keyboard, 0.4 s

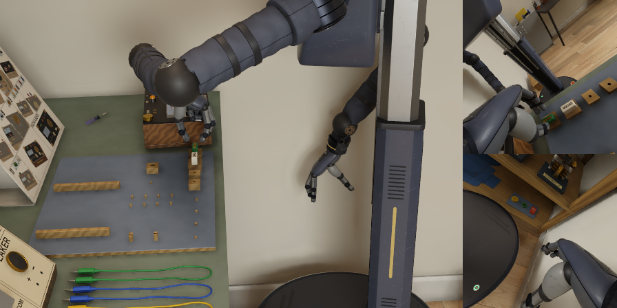R 260 1126 2025, 33 94 -4, -93 33 12, 96, tips 15 -12 123, 21 106 124, 4 106 125, -13 107 122, -28 104 102. L -117 770 1690, 0 100 0, -100 0 -4, 23, tips 15 -28 124, 24 -66 125, 6 -66 125, -10 -41 66, -22 -39 60. Base. Camera 1658, -2 44 90, 100 4 0

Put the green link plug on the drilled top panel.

L> f23
